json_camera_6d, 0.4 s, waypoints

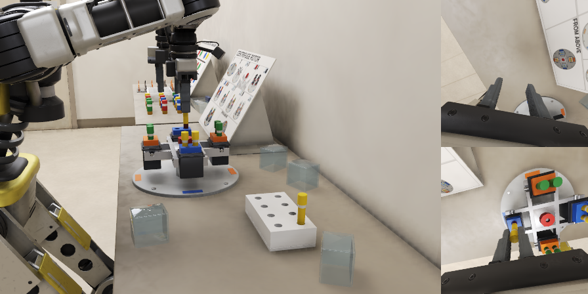R -87 -100 1097, 0 96 27, 20 27 -94, 14. L -151 -171 1292, 0 96 28, 91 11 -39, 46. Base. Camera 367, 0 -96 -28
{"right": {"position": [-0.087, -0.100, 1.097], "rotation": [0.980, -0.054, 0.190, 0.198, 0.269, -0.943], "gripper": 0.014}, "left": {"position": [-0.151, -0.171, 1.292], "rotation": [0.404, -0.251, 0.880, 0.915, 0.112, -0.388], "gripper": 0.046}, "base": [0.000, 0.000, 0.000]}

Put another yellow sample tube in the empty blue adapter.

{"right": {"position": [-0.087, -0.068, 1.106], "rotation": [0.980, -0.055, 0.190, 0.198, 0.270, -0.942], "gripper": 0.000}, "left": {"position": [-0.151, -0.171, 1.292], "rotation": [0.404, -0.251, 0.880, 0.915, 0.112, -0.388], "gripper": 0.046}, "base": [0.000, 0.000, 0.000]}
